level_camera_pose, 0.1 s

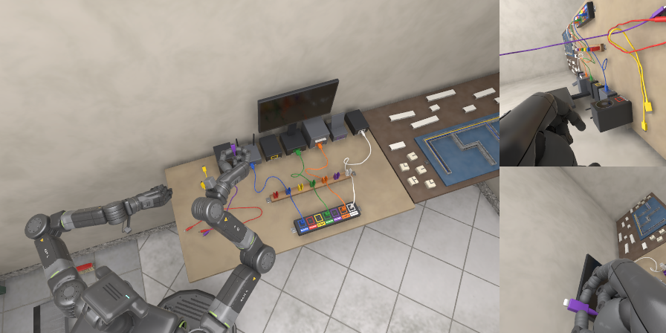R -84 887 554, -18 8 98, 98 6 18, 2, tips 17 35 106, 20 59 108, 6 45 63, -10 43 56, -22 42 51. L -404 1229 570, 11 53 84, -99 0 13, 29, tips 15 -16 124, 15 -77 126, 6 -44 74, -10 -40 66, -22 -39 60. Base. Camera 1461, -3 88 48, 100 4 0
R479722389482508598598506518002t500500500i500500500m500500500r500500500l500500500 L399807393511553584401500513029t500500500i500500500m500500500r500500500l500500500 B500500500

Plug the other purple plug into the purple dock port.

R479722389482508598598506518000t502514492i501486491 L399807392511553584401500513029
